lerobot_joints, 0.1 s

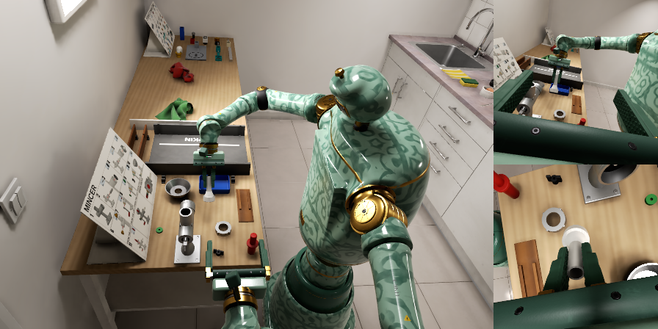R joints 76 47 -79 98 -104 79 -71, 480 -145 949, -4 50 -86, 100 6 -1, 18. L joints 41 85 -43 105 -26 81 -121, 397 281 1163, 6 -100 0, -100 -6 0, 110. Torso joints 346. Base. Camera 439 743 1811, -8 -76 -65, -100 3 8
{"right_j1.pos": 75.8, "right_j2.pos": 47.1, "right_j3.pos": -79.1, "right_j4.pos": 97.8, "right_j5.pos": -104.0, "right_j6.pos": 78.9, "right_j7.pos": -71.3, "right_grip.pos": 16, "left_j1.pos": 41.4, "left_j2.pos": 85.4, "left_j3.pos": -43.1, "left_j4.pos": 105.2, "left_j5.pos": -26.3, "left_j6.pos": 80.9, "left_j7.pos": -120.6, "left_grip.pos": 100, "t1.pos": 346.3, "forward.pos": 0.0, "left.pos": 0.0, "turn_left.pos": 0.0}

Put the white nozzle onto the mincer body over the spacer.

{"right_j1.pos": 69.5, "right_j2.pos": 47.1, "right_j3.pos": -72.0, "right_j4.pos": 89.3, "right_j5.pos": -90.0, "right_j6.pos": 75.1, "right_j7.pos": -84.6, "right_grip.pos": 0, "left_j1.pos": 41.4, "left_j2.pos": 85.4, "left_j3.pos": -43.1, "left_j4.pos": 105.2, "left_j5.pos": -26.3, "left_j6.pos": 80.9, "left_j7.pos": -120.6, "left_grip.pos": 100, "t1.pos": 346.2, "forward.pos": 0.0, "left.pos": 0.1, "turn_left.pos": 0.0}
